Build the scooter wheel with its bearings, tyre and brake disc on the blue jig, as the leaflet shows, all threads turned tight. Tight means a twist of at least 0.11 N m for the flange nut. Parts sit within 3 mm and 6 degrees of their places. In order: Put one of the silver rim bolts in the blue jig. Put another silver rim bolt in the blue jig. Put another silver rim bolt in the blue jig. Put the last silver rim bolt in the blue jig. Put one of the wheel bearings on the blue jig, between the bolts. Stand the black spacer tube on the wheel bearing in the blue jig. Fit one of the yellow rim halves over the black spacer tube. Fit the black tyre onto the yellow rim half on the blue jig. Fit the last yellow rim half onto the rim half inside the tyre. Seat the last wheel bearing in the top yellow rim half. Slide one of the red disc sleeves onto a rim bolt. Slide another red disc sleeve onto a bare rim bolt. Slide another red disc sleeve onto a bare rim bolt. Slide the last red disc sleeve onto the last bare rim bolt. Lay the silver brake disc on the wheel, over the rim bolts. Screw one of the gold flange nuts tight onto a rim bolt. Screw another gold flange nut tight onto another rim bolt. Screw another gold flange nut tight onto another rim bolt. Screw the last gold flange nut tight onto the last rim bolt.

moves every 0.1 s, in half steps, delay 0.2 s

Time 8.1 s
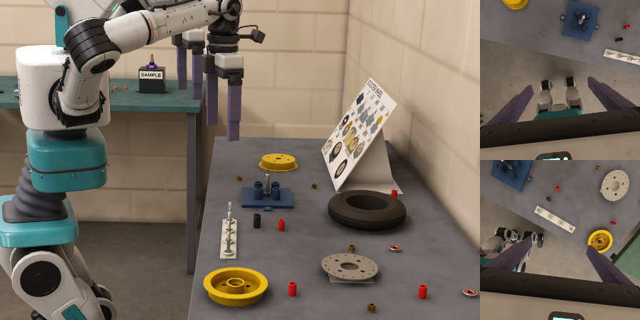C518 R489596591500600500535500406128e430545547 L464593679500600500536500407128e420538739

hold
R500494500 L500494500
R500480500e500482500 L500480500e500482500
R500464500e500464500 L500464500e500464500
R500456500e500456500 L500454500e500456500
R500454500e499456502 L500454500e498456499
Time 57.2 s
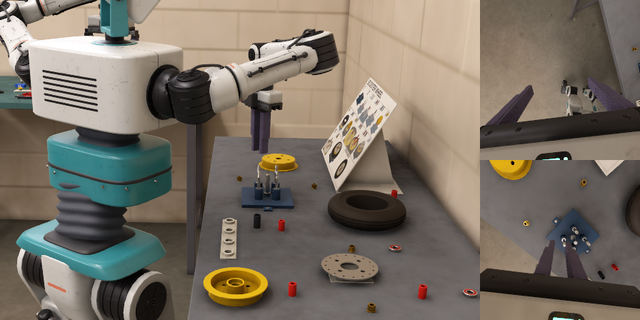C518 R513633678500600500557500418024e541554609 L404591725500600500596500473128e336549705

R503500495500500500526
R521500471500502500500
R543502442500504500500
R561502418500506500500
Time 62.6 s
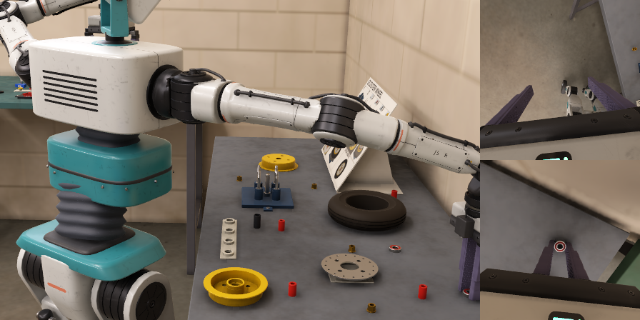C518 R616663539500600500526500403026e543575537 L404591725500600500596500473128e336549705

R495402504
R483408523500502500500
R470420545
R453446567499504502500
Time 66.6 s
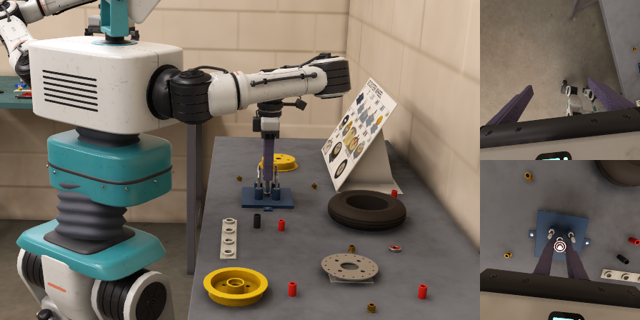C518 R518650668500600500500500400026e547567600 L404591725500600500596500473128e336549705

R500528500
R500514500
R500504500
hold
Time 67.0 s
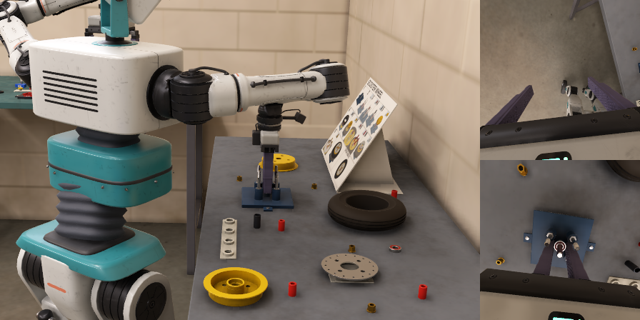C518 R518659668500600500500500400026e547570601 L404591725500600500596500473128e336549705

hold
R500502500500500500510
R500502500500500500508
hold
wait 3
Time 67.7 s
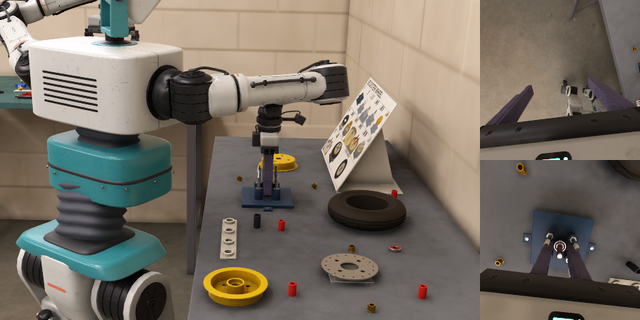C518 R518659668500600500500500400036e547570601 L404591725500600500596500473128e336549705

hold
hold
R500462500
R500422500
R501402498
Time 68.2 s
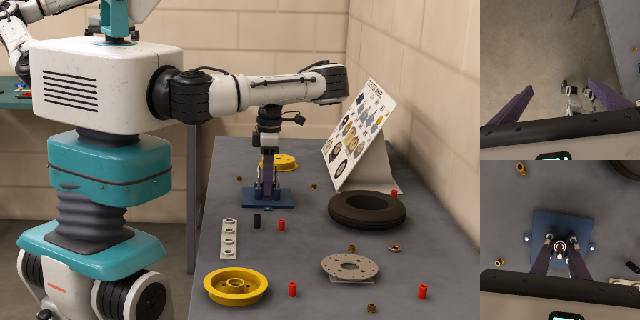C518 R518658667500600500500500400034e547569601 L404591725500600500596500473128e336549705

R504398493e500450481
R516398475
R527402453
R539406435
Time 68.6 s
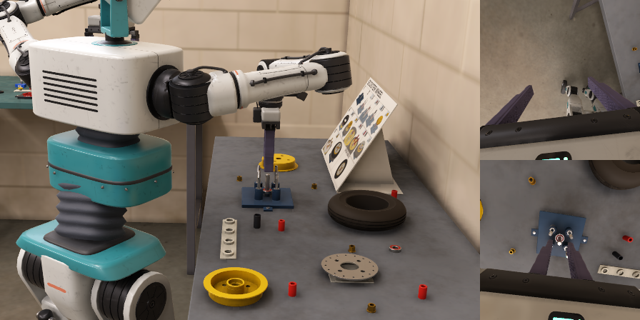C518 R519636666501600501500501400034e547559595 L404591725500600500596500473128e336549705

R545412424
R547416421
R548416419
R548414419e495486426
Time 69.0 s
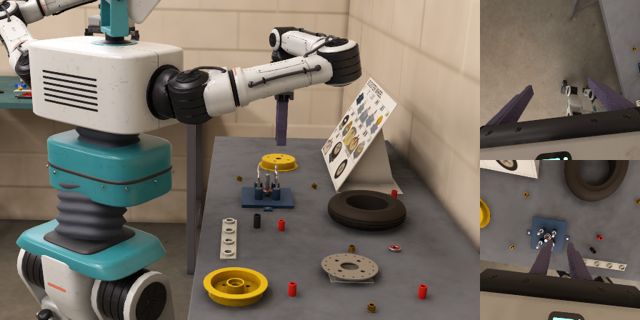C518 R528615652500600501500501400034e549554577 L404591725500600500596500473128e336549705

R546418423
R539432435
R528450452
R516474475
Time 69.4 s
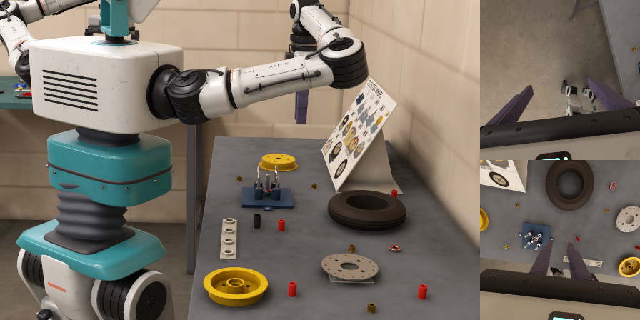C518 R538597634500600501500501400034e548553562 L404591725500600500596500473128e336549705

R507492493
hold
hold
hold
